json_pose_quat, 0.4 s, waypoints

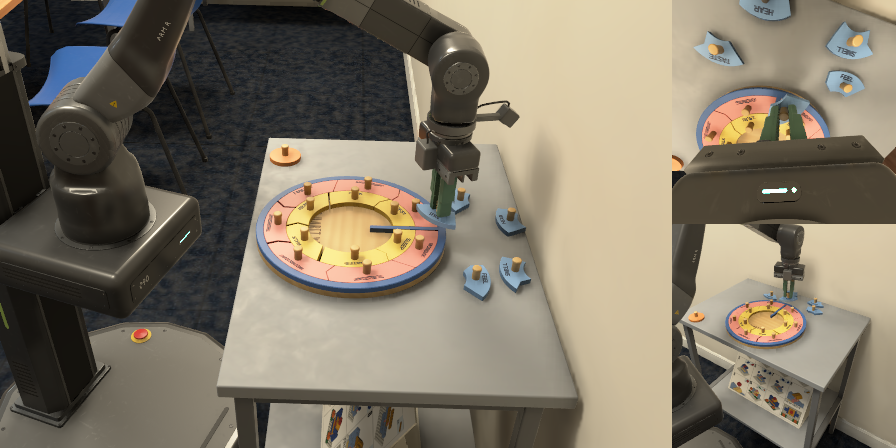R 601 118 73, 0 0 -100, 62 -78 0, 12. Camera 747 -783 681, -27 77 -59, 94 34 2
{"arm": {"position": [0.601, 0.118, 0.073], "rotation": [0.001, 0.944, 0.329, 0.000], "gripper": 0.012}}

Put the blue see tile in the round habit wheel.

{"arm": {"position": [0.555, 0.093, 0.074], "rotation": [-0.001, 0.745, 0.667, -0.003], "gripper": 0.008}}
